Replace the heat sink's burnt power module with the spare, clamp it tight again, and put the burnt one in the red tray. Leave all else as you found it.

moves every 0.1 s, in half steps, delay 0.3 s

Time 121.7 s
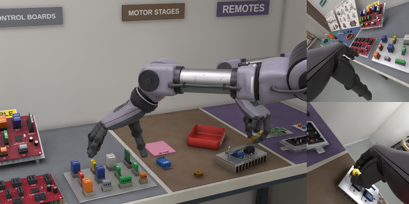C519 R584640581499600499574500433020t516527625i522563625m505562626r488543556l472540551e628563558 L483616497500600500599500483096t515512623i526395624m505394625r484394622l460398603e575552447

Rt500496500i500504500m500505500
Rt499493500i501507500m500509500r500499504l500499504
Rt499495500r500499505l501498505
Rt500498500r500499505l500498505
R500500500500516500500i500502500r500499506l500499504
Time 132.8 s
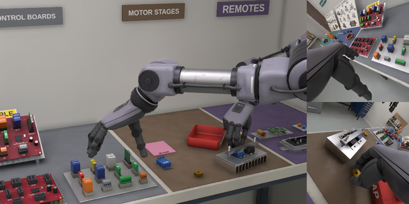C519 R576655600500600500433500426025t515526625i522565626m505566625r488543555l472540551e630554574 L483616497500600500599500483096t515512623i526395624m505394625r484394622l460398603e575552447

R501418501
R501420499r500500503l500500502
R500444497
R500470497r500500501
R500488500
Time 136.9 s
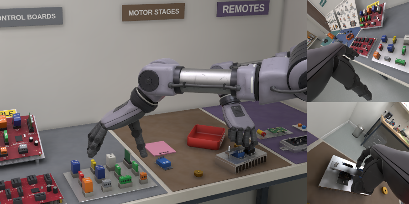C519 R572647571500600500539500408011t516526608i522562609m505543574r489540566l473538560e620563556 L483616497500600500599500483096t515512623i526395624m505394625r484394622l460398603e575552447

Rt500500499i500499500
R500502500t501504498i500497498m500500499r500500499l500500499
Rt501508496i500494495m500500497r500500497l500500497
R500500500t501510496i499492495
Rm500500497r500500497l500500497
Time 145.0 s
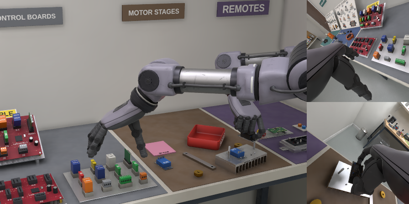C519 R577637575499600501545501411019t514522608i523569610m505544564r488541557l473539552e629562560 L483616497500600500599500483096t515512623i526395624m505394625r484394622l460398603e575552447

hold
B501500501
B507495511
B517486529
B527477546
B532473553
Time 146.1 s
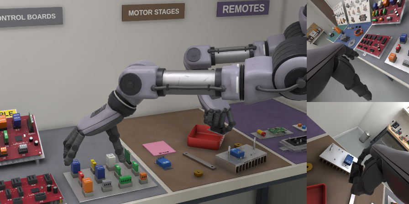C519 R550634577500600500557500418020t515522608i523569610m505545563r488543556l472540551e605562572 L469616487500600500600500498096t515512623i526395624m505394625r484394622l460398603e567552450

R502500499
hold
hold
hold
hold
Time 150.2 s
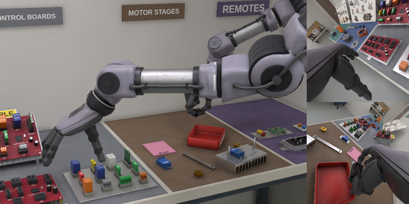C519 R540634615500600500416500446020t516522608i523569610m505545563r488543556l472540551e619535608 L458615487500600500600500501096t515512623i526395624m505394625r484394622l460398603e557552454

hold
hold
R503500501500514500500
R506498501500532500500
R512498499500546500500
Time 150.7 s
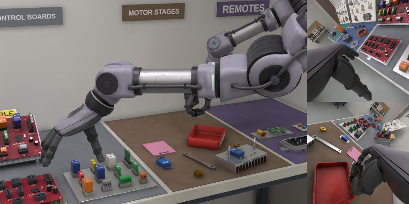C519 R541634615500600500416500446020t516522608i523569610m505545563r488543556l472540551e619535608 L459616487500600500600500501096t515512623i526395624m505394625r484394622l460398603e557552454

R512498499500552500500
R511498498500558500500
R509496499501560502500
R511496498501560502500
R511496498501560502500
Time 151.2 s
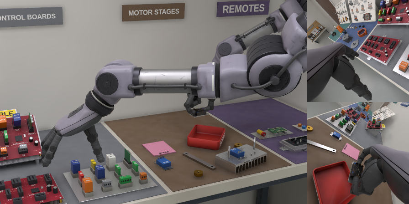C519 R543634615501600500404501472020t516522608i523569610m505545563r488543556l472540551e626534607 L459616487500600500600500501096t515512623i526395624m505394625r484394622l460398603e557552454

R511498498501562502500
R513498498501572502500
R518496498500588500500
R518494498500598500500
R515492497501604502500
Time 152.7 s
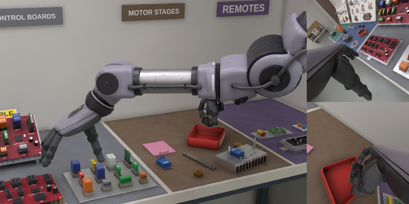C519 R551642614500600500473500596020t515522608i523569610m505545563r488543556l472540551e630560573 L459616487500600499600500501096t515512623i526395624m505394625r484394622l460398603e557552454

hold
R501514502
R501530502
R502540499
R502538499
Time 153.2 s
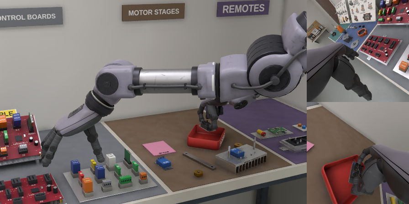C519 R551646614500600500473500596020t514522608i523569610m505545563r488543555l472540551e629561572 L459616487500600500600500501096t515512623i526395624m505394625r484394622l460398603e557552454

R501534502
R501530502501500502500t502507498i500492497
Rt501502499i500497499
Rt500499500i500501500
hold
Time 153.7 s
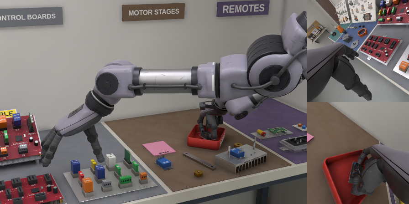C519 R551655614500600500473500596020t514522608i523569610m505545563r488543556l472540551e624563569 L459616487500600500600500501096t515512623i526395624m505394625r484394622l460398603e557552454

Rt500499500
R500498500t500499500i500501500
Rt500496500i500503500
Rt500494500i501506499m500499503r500499503l500499502
R500492500t500498500i500502500m500499505r500498505l500499504
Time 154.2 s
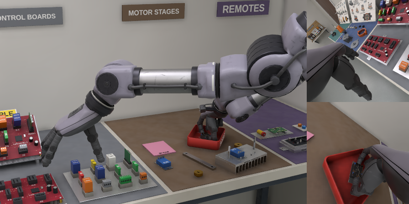C519 R551657614499600500473500596022t515521609i523571610m505545563r488543556l472540551e623564568 L459616487500600500600500501096t515512623i526395624m505394625r484394622l460398603e557552454

R500474500t500497501i500503500m500499507r500497506l500499505
R499454498t501498501i500503501m500500506r500498506l500499505
R494442492499498498500m500500505r500499505l500499504
R481446476m500500504
R459466451500496500500r500500502
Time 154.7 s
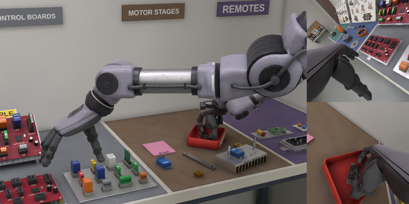C519 R551653614499600500473500596030t515515609i524576610m505543569r489540561l473539556e625563569 L459616487500600500600500501096t515512623i526395624m505394625r484394622l460398603e557552454

R439488421500494500500
R422498400500492500500
R414500392500492500500
R414500392500492500500
R412500388500490500500
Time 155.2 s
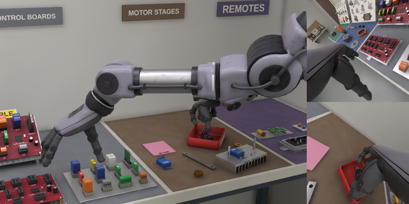C519 R542644602500600500470500595032t515514609i524579611m505543574r489540566l473538559e626564565 L459616487500600500600500501096t515512623i526395624m505394625r484394622l460398603e557552454

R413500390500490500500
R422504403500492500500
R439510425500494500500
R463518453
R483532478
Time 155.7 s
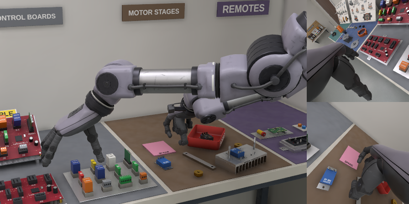C519 R520644574500600501462500593032t515514609i524579611m505543574r489540566l473538559e608571542 L459616487500600500600500501096t515512623i526395624m505394625r484394622l460398603e557552454

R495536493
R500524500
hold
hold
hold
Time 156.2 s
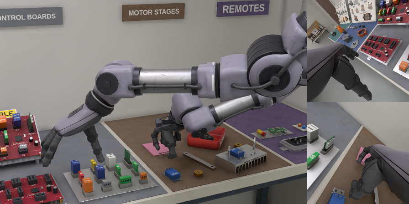C519 R513650565501600501461499592032t515514609i524579611m505543574r489540566l473538559e598570534 L459616487500600500600500501096t515512623i526395624m505394625r484394622l460398603e557552454

R501488502
R500472500
R500450500498498501500
R500436500
R501444502
R500460500
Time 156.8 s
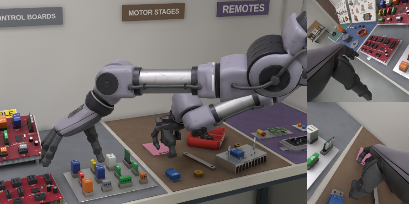C519 R513648565500600501461500592032t515514609i524579611m505543574r489540566l473538559e598570534 L459616487500600500600500501096t515512623i526395624m505394625r484394622l460398603e557552454

R500482500
hold
hold
R500500500
B500501500
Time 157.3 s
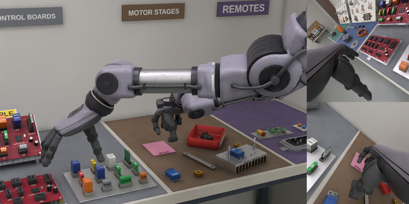C519 R513636565500600500460500592032t515514609i524579611m505543574r489540566l473538559e603571533 L459616487500600500600500501096t515512623i526395624m505394625r484394622l460398603e557552454

B500510500
B501523500
B501534500
B501536501
B501525501
hold
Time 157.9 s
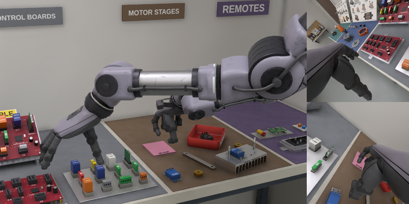C519 R513636560500600500460500592032t515514609i524579611m505543574r489540566l473538559e602571529 L459616482500600500600500501096t515512623i526395624m505394625r484394622l460398603e557552450

hold
hold
hold
hold
hold
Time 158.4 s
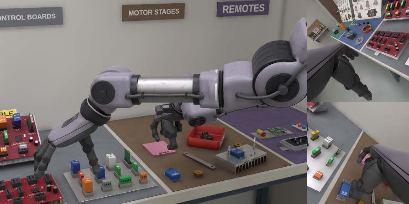C519 R512636552500600500460500591032t515514609i524579611m505543574r489540566l473538559e602571519 L458616473500600500600500501096t515512623i526395624m505394625r484394622l460398603e557552439

hold
hold
R510512493500502500500
R522526485500506500500
R534546475500508500500
R534558475500508500500
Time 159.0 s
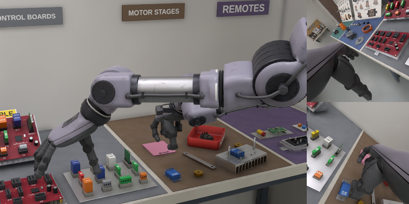C519 R512636551500600500460500591032t515514609i524579611m505543574r489540566l473538559e602571519 L458616473500600500600500501096t515512623i526395624m505394625r484394622l460398603e557552440

R524556481500506500500
R510546493
R500526500
hold
hold
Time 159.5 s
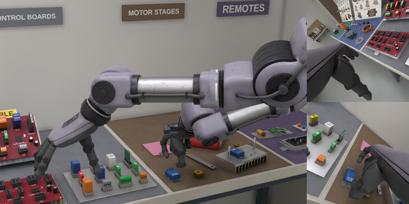C519 R519647546500600500465500594032t515514609i524579611m505543574r489540566l473538559e604570516 L458616473500600500600500501096t515512623i526395624m505394625r484394622l460398603e557552440

R500500500
R500502500
R501516502
R501530502500502500500t500502499i500498499
R500536500t500505499i500495499
R499532498t500505499
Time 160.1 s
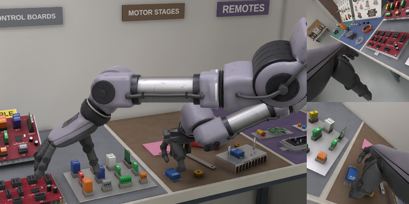C519 R519651546500600500465500594032t515514609i524579611m505543574r489540566l473538559e603570517 L458616473500600500600500501096t515512623i526395624m505394625r484394622l460398603e557552440

R500520500499500498500i500496500
Rt500505500i500495500
Ri500495500
R502500499t500504500i500495500
Rt500500499i500498499
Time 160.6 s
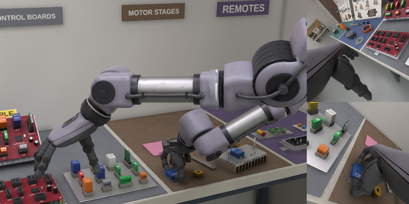C519 R519658547500600500466500594024t516519608i523573610m505543574r489540566l473538559e599570518 L458616473500600500600500501096t515512623i526395624m505394625r484394622l460398603e557552440

Rt501504498i500494497m500500498r500500498l500500499
Rt501508498i499491496m500500497r500500497l500500497
Rt501509498m500500497r500500497
Rt501511498i499490497m500500497r500500497l500500498
Rm500500497r500500497l500500498
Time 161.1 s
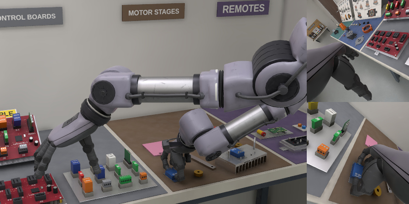C519 R519658547500600500466500594020t515521608i523569609m505543573r489540565l473538558e598570518 L458616473500600500600500501096t515512623i526395624m505394625r484394622l460398603e557552440

R500496500i499490496m500500497r500500497l500500498
R500478500m500500497r500500497l500500498
R500454500
R500420500501500502500t502510497m500500497r500501498l500501498
R500394500
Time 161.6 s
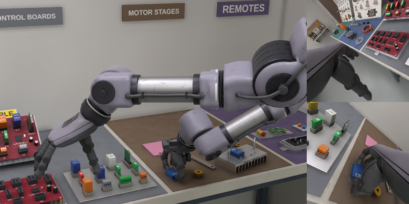C519 R519657547501600500466500594019t515522609i523569610m505544568r489540560l473538554e599570518 L458616473500600500600500501096t515512623i526395624m505394625r484394622l460398603e557552440

R500406500
R498434501m500501498r500501499l500501499
R500466500
hold
Rr500501499l500501499
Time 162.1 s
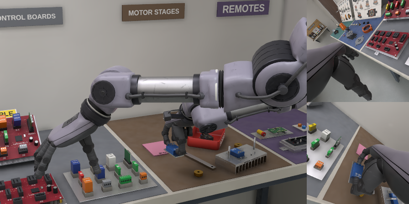C519 R519637546500600500466500594019t515522608i523569610m505544564r488541557l473539552e607570515 L458616473500600500600500501096t515512623i526395624m505394625r484394622l460398603e557552440

hold
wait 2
B496500495
B483501481
B467503463
B455505450
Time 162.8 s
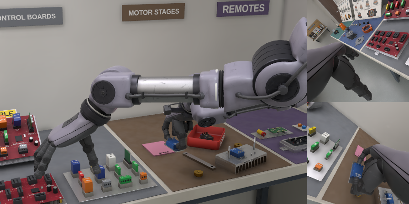C519 R519634546500600500466500594020t515522608i523569610m505545563r488543556l472540551e607570514 L458616473500600500600500501096t515512623i526395624m505394625r484394622l460398603e557552440

B452506446
B460505454
B474503470
hold
hold
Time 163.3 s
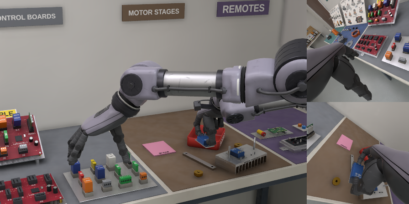C519 R546634556500600500478500598020t515522608i523569610m505545563r488543556l472540551e629570512 L476616491500600499599500488096t515512623i526395624m505394625r484394622l460398603e569552445

hold
hold
hold
hold
R503500503500486500500
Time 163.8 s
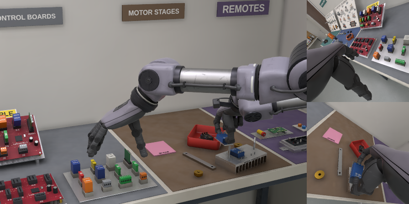C519 R556634559500600500483500599020t515522608i523569610m505545563r488543556l472540551e638570511 L483616497500600500599500483096t515512623i526395624m505394625r484394622l460398603e575552447

R507500507500468500500
R514500514500438500500
R518500516500412500500
R522500520500396500500
R521500521499392501500
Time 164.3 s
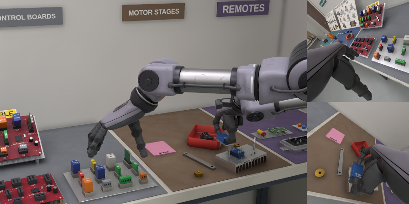C519 R557634559500600500477500597020t515522608i523569610m505545563r488543556l472540551e640570512 L483616497500600500599500483096t515512623i526395624m505394625r484394622l460398603e575552447

R521498521499388501500
R521498521499386501500
R522498520500386500500
R521498519499388501500
R521498516497386500500
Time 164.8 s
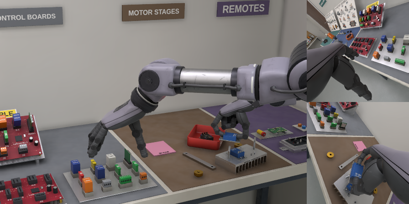C519 R562634564501600500410500543020t515522608i523569610m505545563r488543556l472540551e659567529 L484616497500600500599500483096t515512623i526395624m505394625r484394622l460398603e575552447

R521498519497388500500
R521498516497386500500
R522498517499388499500
R524498516497386497500
R524498516497386497500
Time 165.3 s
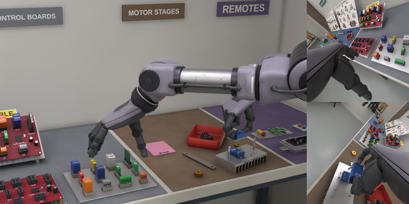C519 R568635569500600501415501447020t515522608i523569610m505545563r488543556l472540551e659558561 L484616497500600500599500483096t515512623i526395624m505394625r484394622l460398603e575552447

R522498514497390497500
R522498514499396499500
R520502512500416497500
R515512507500438497500
R510534504500464497500
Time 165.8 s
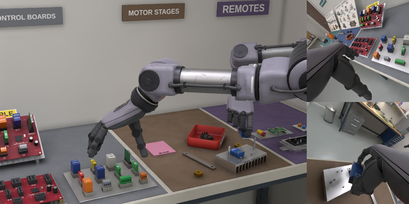C519 R574634573499600501498501400020t515522608i523569610m505545563r488543556l472540551e640559567 L484616497500600500599500483096t515512623i526395624m505394625r484394622l460398603e575552447

R504554501500482497500
R501554499
R501542499
R501520501
hold
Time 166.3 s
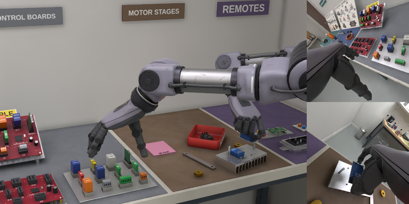C519 R577641575499600500544500410020t515522608i523569610m505545563r488543556l472540551e627562560 L484616497500600500599500483096t515512623i526395624m505394625r484394622l460398603e575552447

hold
R500500500
R499502501501504499500
R497502503501508499500
R497506503
R499510501
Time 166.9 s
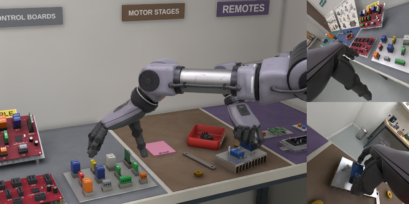C519 R577646575500600500545500411020t515522608i523569610m505545563r488543556l472540551e623563557 L484616497500600500599500483096t515512623i526395624m505394625r484394622l460398603e575552447

R499512499
R499512499
R500510500
R500500500
hold
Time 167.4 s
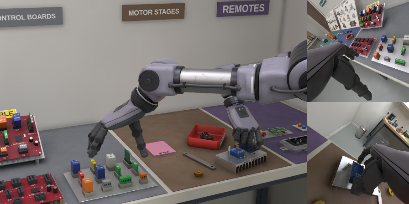C519 R577648575501600500542500409020t515522608i523569610m505545563r488543556l472540551e621563557 L484616497500600500599500483096t515512623i526395624m505394625r484394622l460398603e575552447

hold
hold
hold
hold
R499500501
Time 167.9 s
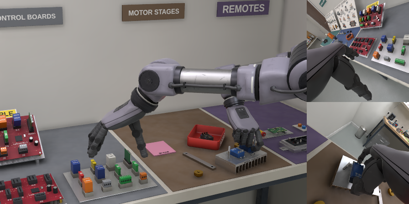C519 R577648575501600500542500409020t515522608i523570609m505545563r488543556l472540551e621563557 L484616497500600500599500483096t515512623i526395624m505394625r484394622l460398603e575552447

R497500503499500501500
R499500504
hold
R501500501
R503502500
R503502497
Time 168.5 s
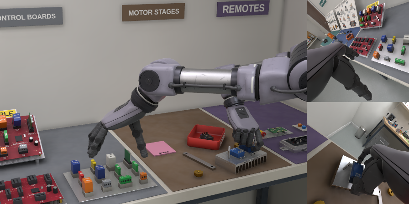C519 R577649575500600500542500409020t515522608i523570609m505545563r488543556l472540551e621562558 L484616497500600500599500483096t515512623i526395624m505394625r484394622l460398603e575552447

R501500499
R497500500
R496500501
R494502503
R494502500
